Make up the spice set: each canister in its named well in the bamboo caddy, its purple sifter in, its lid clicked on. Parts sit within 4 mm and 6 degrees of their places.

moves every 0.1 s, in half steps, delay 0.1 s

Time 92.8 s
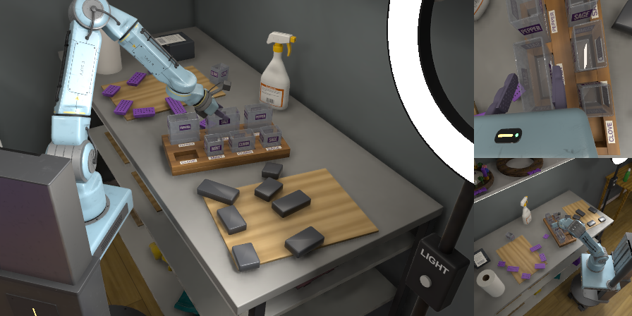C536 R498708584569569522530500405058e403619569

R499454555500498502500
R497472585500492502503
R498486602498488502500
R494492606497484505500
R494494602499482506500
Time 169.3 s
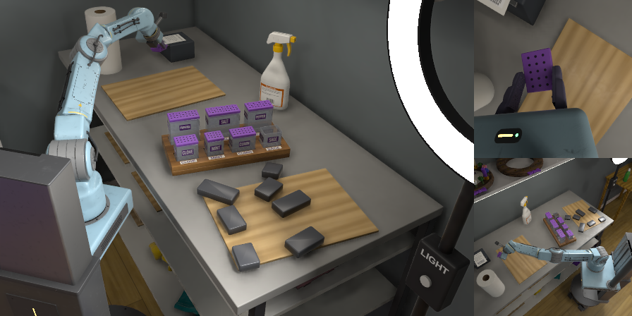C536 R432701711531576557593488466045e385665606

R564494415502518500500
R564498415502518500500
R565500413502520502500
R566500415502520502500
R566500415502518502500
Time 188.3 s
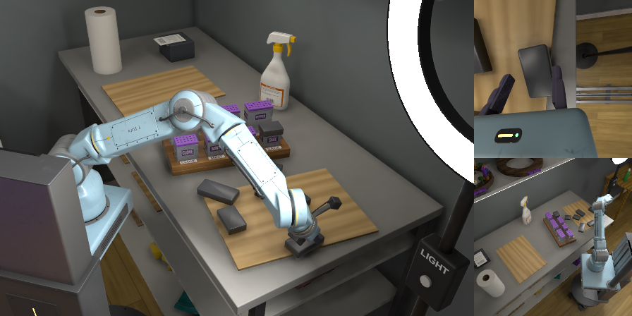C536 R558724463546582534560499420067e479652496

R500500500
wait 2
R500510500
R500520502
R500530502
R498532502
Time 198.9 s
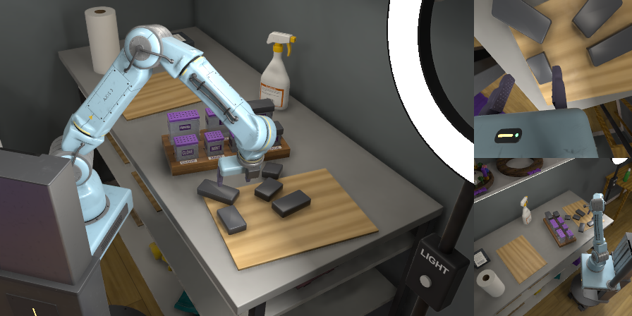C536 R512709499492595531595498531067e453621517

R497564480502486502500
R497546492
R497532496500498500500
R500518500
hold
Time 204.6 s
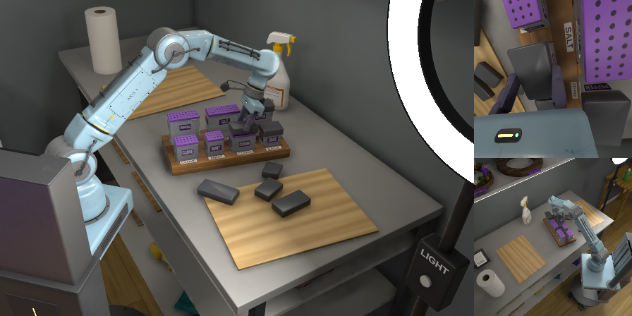C536 R508710578465592480469509595053e457637555

R499502496514500496500
R502504500514500496500
R500504500512500496500
R500508502
R500512502
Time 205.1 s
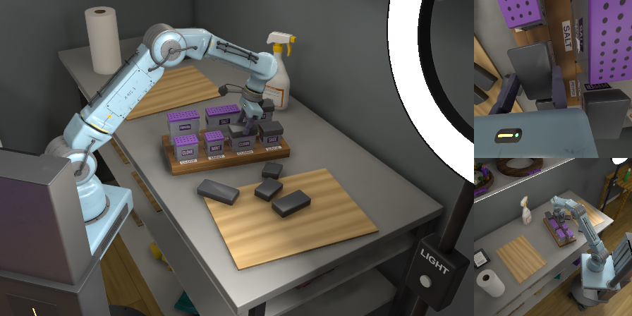C536 R508711578468594490470500595053e456634552

R500510502
R500504500
hold
hold
R500510500
R500520500500500502500
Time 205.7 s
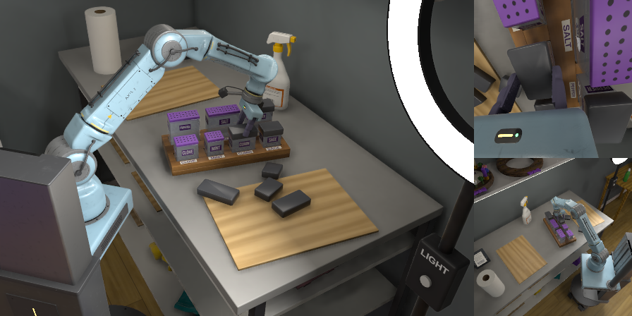C536 R508713578468594490469500595053e456634552

R500522502
R500524500502500500500
R500530500
R500534500
hold
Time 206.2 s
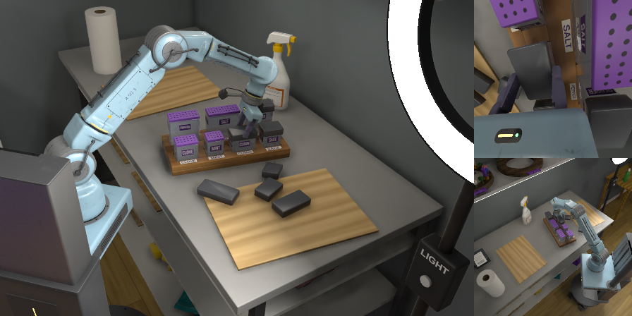C536 R508714578468594490470500595053e457635552

hold
R500538500
R500542500
R500544500
R500546500
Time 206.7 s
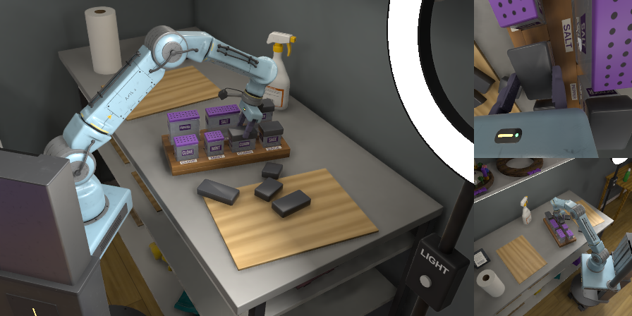C536 R508714578468594489470501595053e457636553

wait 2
R500524500502500502513
R500504502500500500500
R499490504
R495478507
R499478506
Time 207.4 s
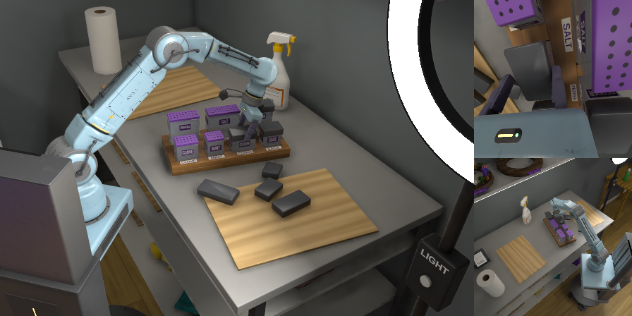C536 R508715578468594488470502595067e457636553

R500470500
R495458479502504500500
R491456457502508500500
R487466433500518498500
R481480416500528498500
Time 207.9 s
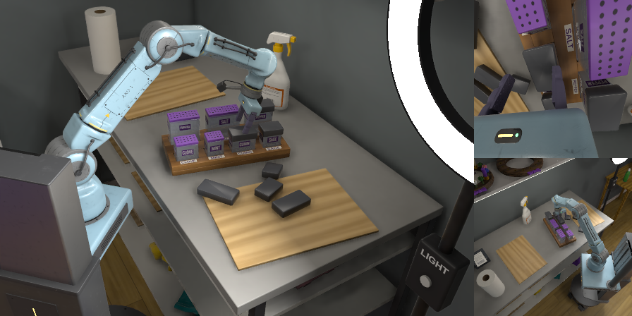C536 R507706574468594491473501596067e453630549

R480490410502532498500
R479496408502534498500
R480502410502536500500
R480506410500536502500
R482516414500536502500
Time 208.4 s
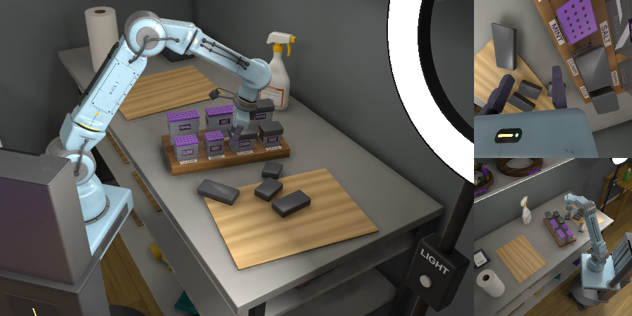C536 R502703550469595501503499600067e446620536

R481530418500536502500
R482548426500536502500
R486562439500532502500
R491568459500524502500
R496564476500516502500
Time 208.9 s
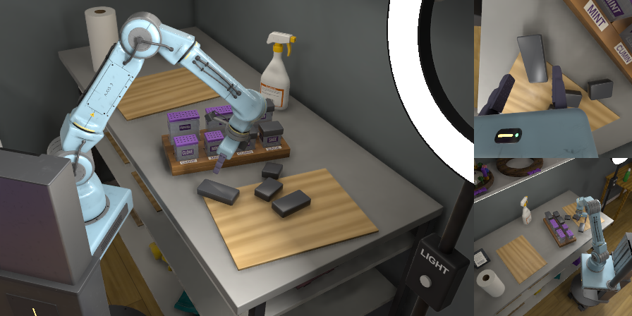C536 R497713530469594513536499593067e447618529

R496548490500508502500
R499532496
R500518500
R500508500
hold
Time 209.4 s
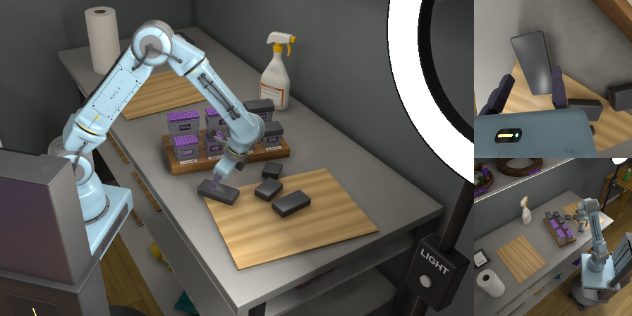C536 R496725526469594515543499590067e453622528

hold
hold
R500512502
R500522502
R500530500
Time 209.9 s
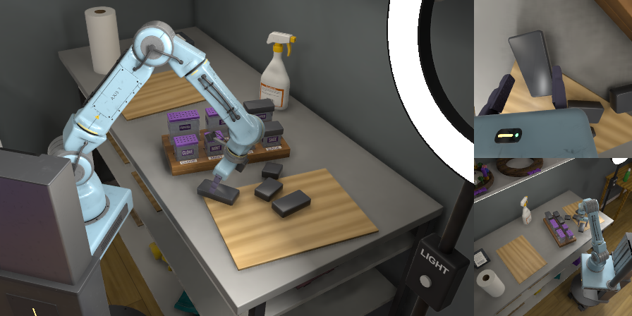C536 R496726526469594515543499590067e453623529

R500532498
R497522496
R497510492502502498460
R497502492502502498460
R497500494500500500460
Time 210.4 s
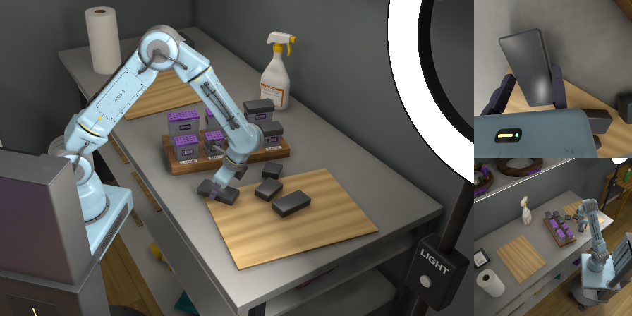C536 R496732525470594516544498590059e457625529

R500500498498500500460
R500502500500500500490
R500500500500500500490
R500500500500500500490
hold
hold
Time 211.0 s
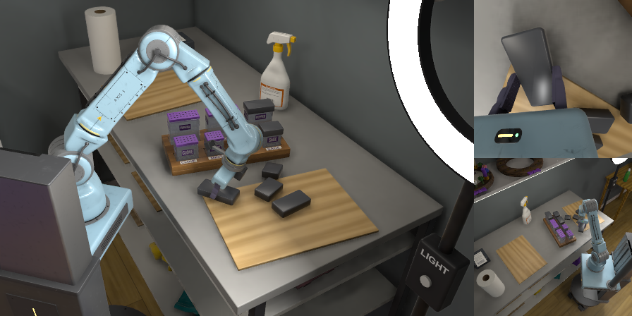C536 R496732525470594516543499590053e456625528

R500486500
R500466502
R500446502500498500500
R499430506498494500500
R499416516498488500500
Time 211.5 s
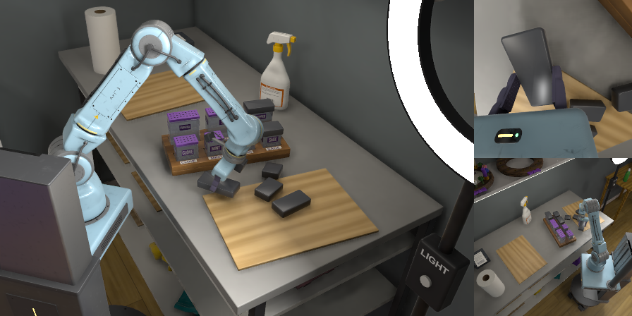C536 R496723525470594515543499590053e453622528

R498406529498480500500
R499410543496474501500
R499420557496472499500
R497434573496472499500
R495448586496472501500
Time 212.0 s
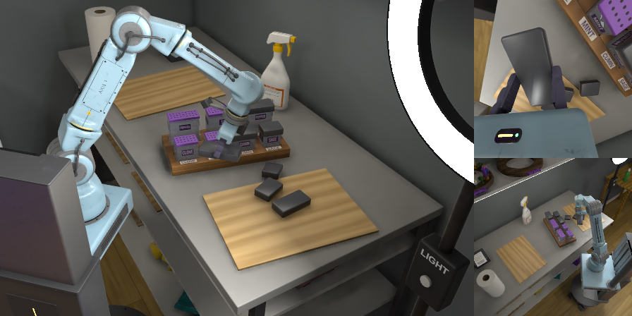C536 R495700536469595506522502597053e440614529

R497466596496472503500
R497478600496472503500
R496490600496472503500
R494496600496472503500
R496502602497472505500
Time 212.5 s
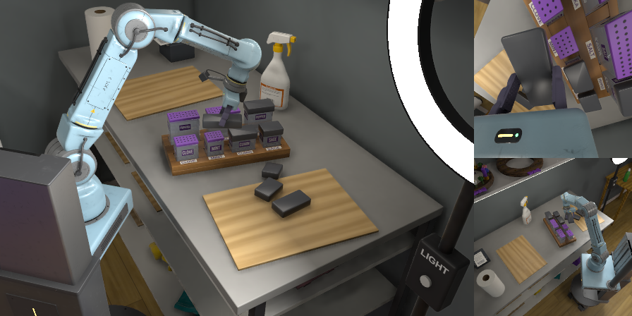C536 R494692562467594493496506600053e439616539

R496504602497472505500
R496508602497474505500
R495512598497478505500
R495516586499484504500
R496518565500492502500
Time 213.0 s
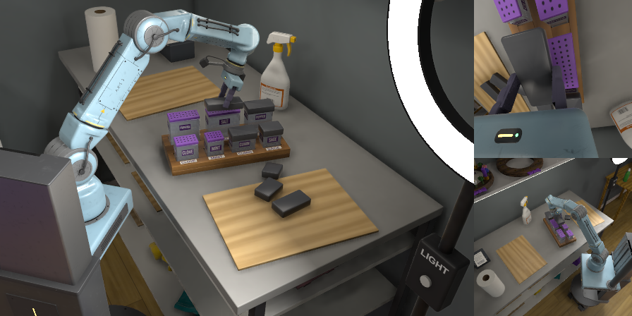C536 R493694590466592481472509595053e444626555

R498518541
R500518524500498500500
R500512510
R498508502
R500502500
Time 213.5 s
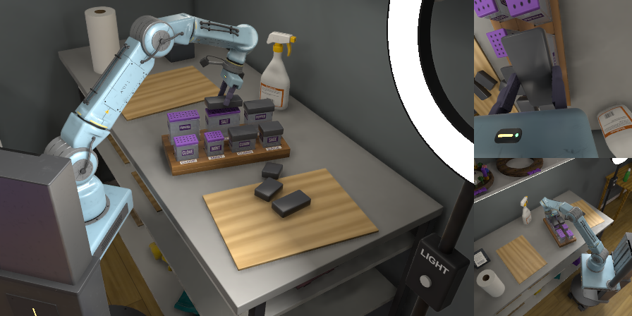C536 R492698598466592480469509595053e446632561

hold
hold
hold
R500506498
R500512500
R500514500502500500500
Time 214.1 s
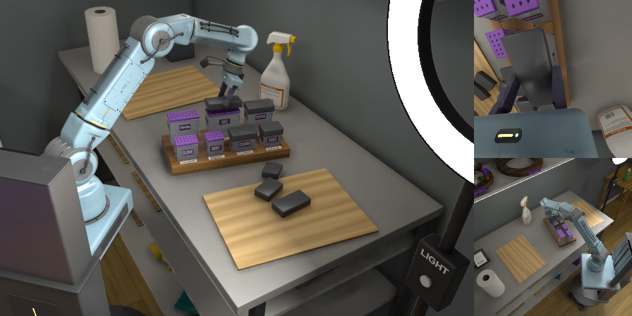C536 R492699598466592480469509595053e446632561

R500512500
R497506494
R497502492e500492488
R497502492506502499500
R499504496512502498500
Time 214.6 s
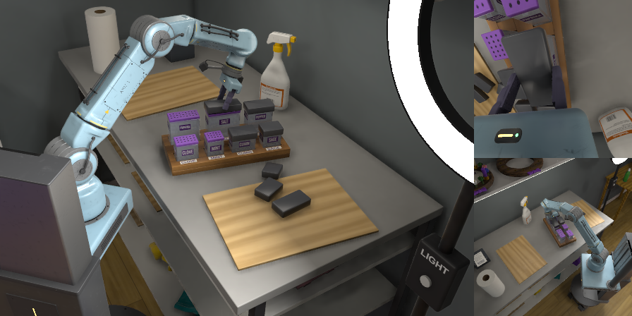C536 R492701597467592482469507595053e446631561

R500506500514500498500
R500504502512500498500
R500508502
R500512502502500500500
hold
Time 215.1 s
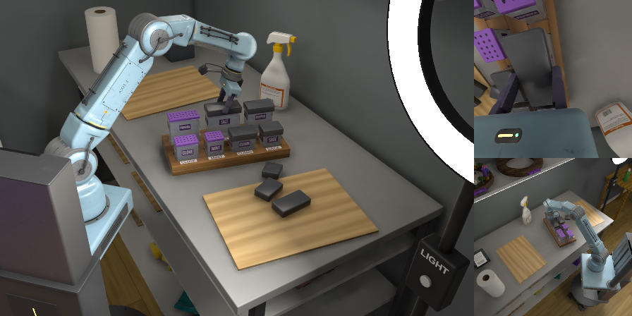C536 R492703597468594490470499595053e446629557

R500504500
hold
hold
R500510500
R500520500
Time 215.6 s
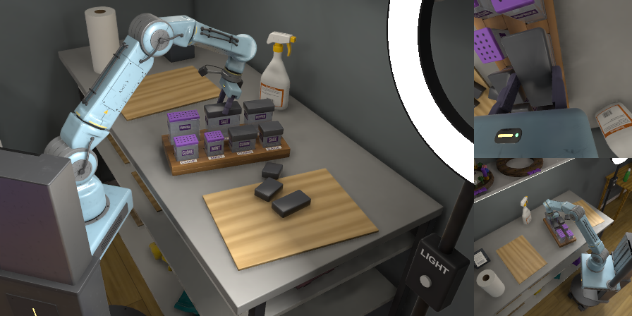C536 R492704597468594491470499595053e446629557

R500524500
R500530500
R500536500
R500538500
R500540500502498500500
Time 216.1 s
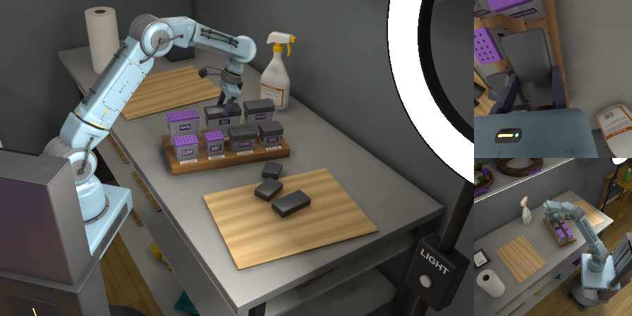C536 R492706597468594490470500595053e447630558

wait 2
R500520500502500500513
R500504502500500500500
R499498504
R497494507
R499480504
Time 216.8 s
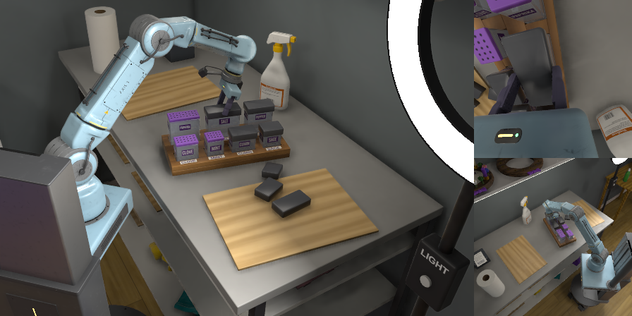C536 R491706598468594489470501595053e446630558

R502466500
R513460478
R527462455500498500500
R542470431500496502500
R551482413498494502500
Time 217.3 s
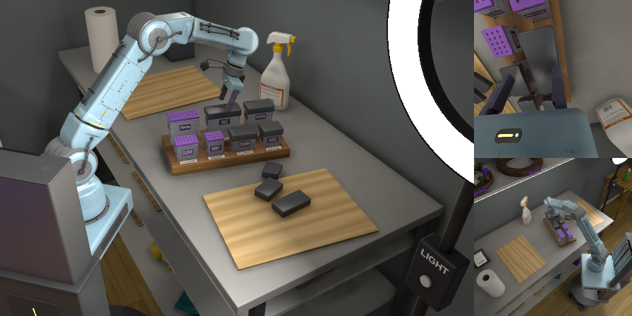C536 R494697593468594490469500595067e446627555

R556490406499492504500
R556494406499490504500
R556498406497490505500
R556498404497490505500
R556500404499490504500
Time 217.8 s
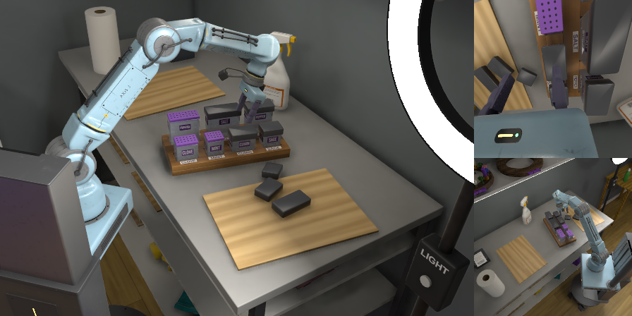C536 R509694569466593485462500592067e454628545

R556502404499490504500
R554506406499490504500
R554510406497490505500
R554518406497490505500
R554528408499490504500
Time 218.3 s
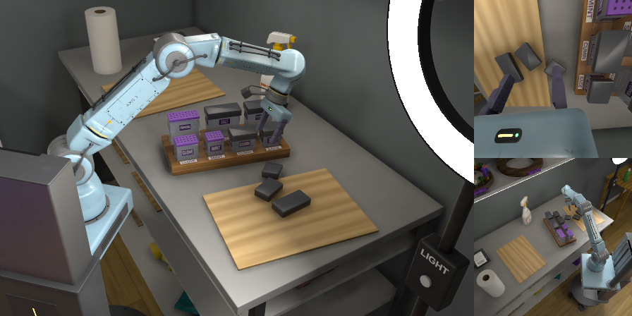C536 R524695542463591480453500588067e465635535

R551540413499490504500
R546550420499490504500
R540568431499490504500
R533582442498492502500
R522580462498494502500
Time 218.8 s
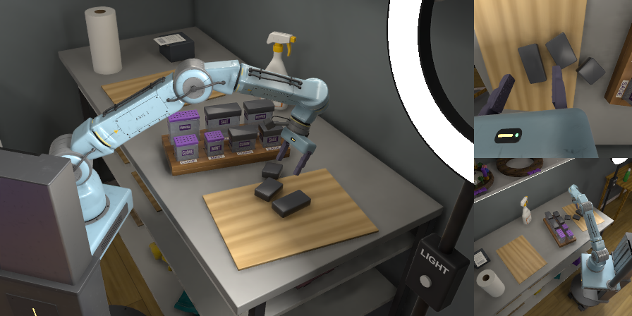C536 R538707520461589476444499583067e478649526

R511566482
R505550491
R501534496
R500518500
R500508502
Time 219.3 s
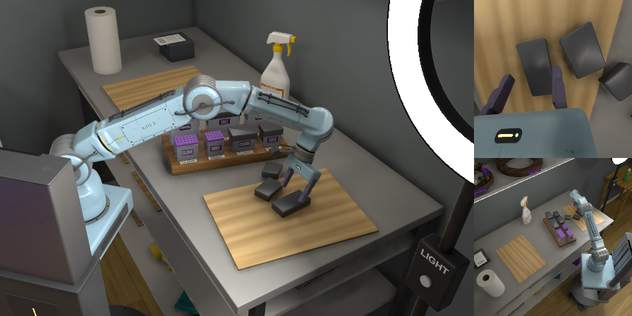C536 R541723514461588474442499582067e483658524

hold
R500500500
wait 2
R500510500
R498522500
R498532500
